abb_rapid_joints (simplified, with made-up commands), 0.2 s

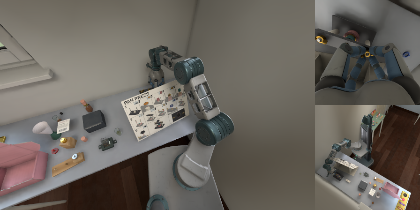R joints 38 -62 49 62 0 69 123, 650 101 917, 0 0 -100, -16 -99 0, 18, tips 0 -18 158, 19 0 157, 0 19 157, -19 0 158. Torso joints 592. Base. Head -6 54. Camera 12 155 1554, 58 -6 -81, -10 -100 0
MoveAbsJ [37.8,-61.6,49.3,61.7,-0.1,69.1,123.0], v10, fine, tool0;
g_MoveTo 17.9;
Set_thumb [0.0,-18.4,157.7];
Set_index [18.6,0.0,157.4];
Set_middle [0.0,18.5,157.2];
Set_ring [-18.6,0.0,157.9];
Set_torso [591.9];
Set_base [0.0,0.0,0.0];
Set_head [-5.6,54.4];

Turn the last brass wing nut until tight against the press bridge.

MoveAbsJ [36.2,-59.7,48.0,63.9,-0.2,68.1,149.2], v50, fine, tool0;
g_MoveTo 18.1;
Set_thumb [0.0,-18.2,157.9];
Set_index [17.7,0.0,156.7];
Set_middle [0.0,18.7,157.2];
Set_ring [-16.9,0.0,157.4];
